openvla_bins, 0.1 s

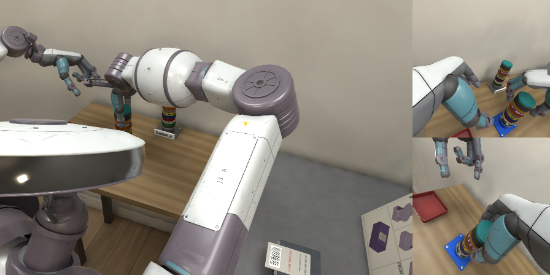R -292 -76 1070, -12 79 60, -14 -61 78, 62, tips 21 16 154, 30 99 154, 6 99 155. L -426 -185 1098, 53 83 19, -51 49 -71, 50, tips 21 -10 154, 21 -106 155, 8 -54 93. Camera 792, 12 -78 -61

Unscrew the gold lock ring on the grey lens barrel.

129 128 128 123 157 151 134 128 128 128 128 128 128 128 128 128 128 128 128 128 128 128 107 128 128 128 128 128 128 128 128 128
